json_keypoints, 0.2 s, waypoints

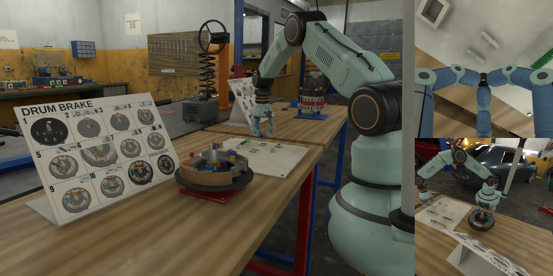R 431 -421 34, 0 0 -100, 99 17 0, 10, tips 0 -13 132, 11 6 132, -11 7 132. Base. Camera -9 787 355, 49 -83 -25, -86 -51 -1
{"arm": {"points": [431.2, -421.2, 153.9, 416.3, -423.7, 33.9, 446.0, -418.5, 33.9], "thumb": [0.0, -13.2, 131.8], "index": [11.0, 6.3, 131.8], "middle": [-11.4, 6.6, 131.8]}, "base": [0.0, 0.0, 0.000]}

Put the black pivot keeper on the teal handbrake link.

{"arm": {"points": [430.4, -397.5, 181.9, 420.0, -399.7, 61.9, 439.9, -397.0, 61.9], "thumb": [0.0, -5.3, 126.0], "index": [-0.5, -0.3, 122.5], "middle": [-0.1, 0.0, 122.6]}, "base": [0.1, 0.0, 0.000]}
